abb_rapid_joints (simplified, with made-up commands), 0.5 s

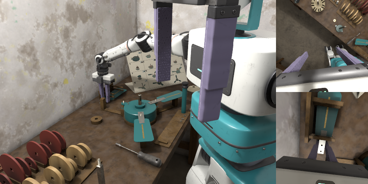R joints 80 75 -115 40 -63 66 -85, 349 -727 21, 0 0 -100, -70 71 0, 27. L joints -18 140 53 91 -40 107 -139, 362 251 493, 0 0 -100, 0 -100 0, 128. Torso joints 374. Base. Camera 509 522 626, -26 -87 -41, -95 30 -3
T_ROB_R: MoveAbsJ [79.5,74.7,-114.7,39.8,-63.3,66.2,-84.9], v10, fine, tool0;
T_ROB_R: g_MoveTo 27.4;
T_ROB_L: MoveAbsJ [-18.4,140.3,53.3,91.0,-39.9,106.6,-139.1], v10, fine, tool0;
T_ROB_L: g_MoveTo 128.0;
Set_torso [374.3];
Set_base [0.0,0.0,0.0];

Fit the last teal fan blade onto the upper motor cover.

T_ROB_R: MoveAbsJ [81.1,75.9,-114.9,42.5,-65.1,66.3,-81.2], v30, fine, tool0;
T_ROB_R: g_MoveTo 12.1;
T_ROB_L: MoveAbsJ [-18.4,140.2,53.3,91.0,-40.0,106.6,-139.1], v10, fine, tool0;
Set_base [0.1,0.0,0.0];
